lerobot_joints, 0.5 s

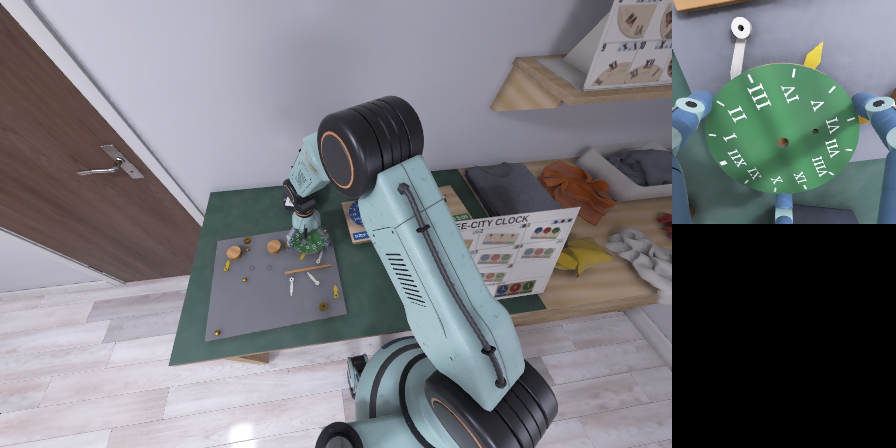R joints -27 45 96 -3 34 -26, 469 243 39, 0 1 -100, 58 82 1, 127, tips 0 -73 147, 61 35 147, -61 35 147. Torso joints 313. Base. Head -7 56. Camera 40 201 734, 56 -7 -83, -13 -99 0
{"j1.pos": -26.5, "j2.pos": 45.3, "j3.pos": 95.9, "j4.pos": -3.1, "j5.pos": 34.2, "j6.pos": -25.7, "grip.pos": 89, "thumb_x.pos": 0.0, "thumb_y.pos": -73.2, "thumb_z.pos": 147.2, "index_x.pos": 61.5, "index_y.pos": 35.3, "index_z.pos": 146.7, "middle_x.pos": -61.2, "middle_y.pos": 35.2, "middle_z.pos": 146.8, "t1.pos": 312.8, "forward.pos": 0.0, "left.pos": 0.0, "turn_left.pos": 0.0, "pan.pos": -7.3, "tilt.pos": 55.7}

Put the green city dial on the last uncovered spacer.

{"j1.pos": -26.3, "j2.pos": 43.0, "j3.pos": 96.7, "j4.pos": -2.9, "j5.pos": 35.7, "j6.pos": -26.8, "grip.pos": 78, "thumb_x.pos": 0.0, "thumb_y.pos": -58.8, "thumb_z.pos": 149.4, "index_x.pos": 42.0, "index_y.pos": 23.9, "index_z.pos": 148.9, "middle_x.pos": -41.6, "middle_y.pos": 24.6, "middle_z.pos": 148.6, "t1.pos": 312.8, "forward.pos": 0.0, "left.pos": 0.0, "turn_left.pos": 0.0, "pan.pos": -7.4, "tilt.pos": 55.7}
